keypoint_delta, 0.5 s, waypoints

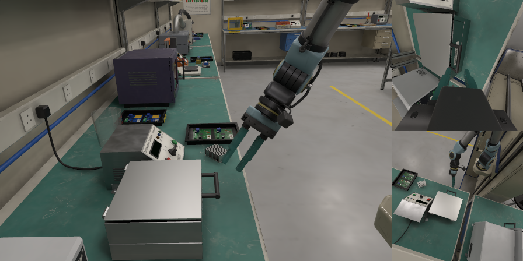R 79 356 604, -56 81 -17, 82 57 1, 32. Camera 1395, -1 40 91, 100 3 0

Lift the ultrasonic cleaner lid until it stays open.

R466555501498498502498499500
